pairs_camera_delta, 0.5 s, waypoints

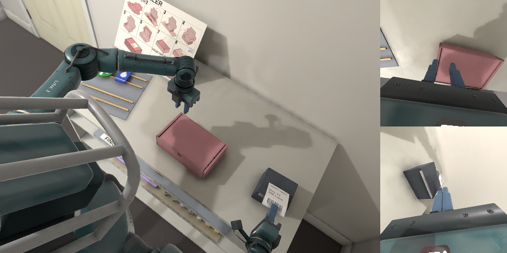R 259 258 838, 50 -54 68, 23 -67 -70, 0. L -30 -72 1008, -8 52 85, 77 57 -28, 30. Base. Camera 968, 9 -52 -85

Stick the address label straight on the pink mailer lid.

R: position x=-26 y=-22 z=+11 rotation rx=-0.1 ry=-0.2 rz=+0.0 | L: position x=+0 y=+0 z=+0 | base forward=+0 left=+0 turn_left=+0.0
